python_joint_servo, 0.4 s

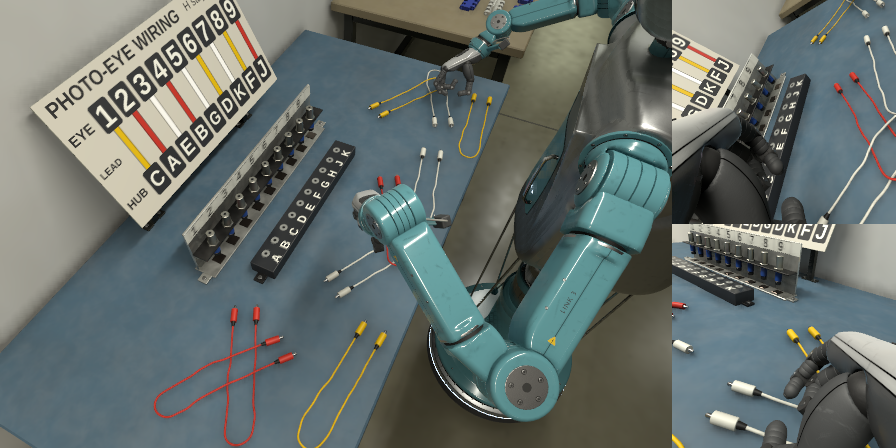R joints 21 75 -42 98 123 -37 -23, 403 -317 49, -20 54 -82, 94 35 0, 14, tips 17 27 106, 18 68 107, 6 44 74. L joints 13 60 9 124 82 -84 -14, 392 322 194, 0 0 -100, -70 71 0, 14, tips 17 -26 107, 17 -68 107, 6 -43 75. Torso joints 351. Base. Camera 225 806 909, 26 -54 -80, -90 -43 0
right.servo_j([0.367, 1.316, -0.733, 1.712, 2.140, -0.646, -0.409])
right.gripper.move(0.014)
right.move_thumb(0.017, 0.027, 0.106)
right.move_index(0.018, 0.068, 0.107)
right.move_middle(0.006, 0.044, 0.074)
left.servo_j([0.225, 1.047, 0.153, 2.169, 1.435, -1.462, -0.249])
left.gripper.move(0.014)
left.move_thumb(0.017, -0.026, 0.107)
left.move_index(0.017, -0.068, 0.107)
left.move_middle(0.006, -0.043, 0.075)
torso.move(0.351)
base.move(0.000, 0.000, 0.000)

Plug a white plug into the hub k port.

right.servo_j([0.361, 1.305, -0.736, 1.708, 2.136, -0.648, -0.423])
right.move_thumb(0.017, 0.027, 0.105)
left.servo_j([0.225, 1.047, 0.152, 2.169, 1.434, -1.462, -0.249])
left.move_middle(0.006, -0.043, 0.074)
